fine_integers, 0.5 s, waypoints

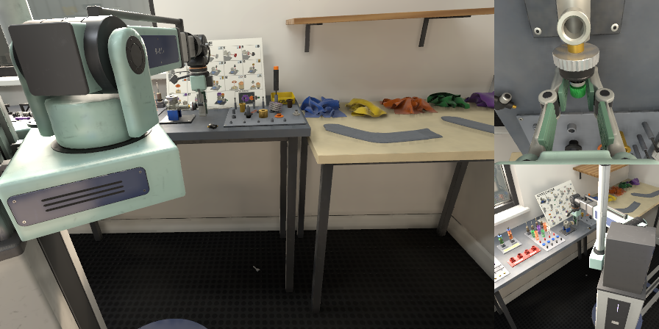R 382 473 883, 0 0 -100, 48 87 0, 19. Base. Camera 68 -543 1161, 39 81 -44, 89 -45 -5
38185,47281,88324,7863,30395,13,1921,0,0,0

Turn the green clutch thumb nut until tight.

38229,47481,91436,7858,30397,0,1919,-30,11,0
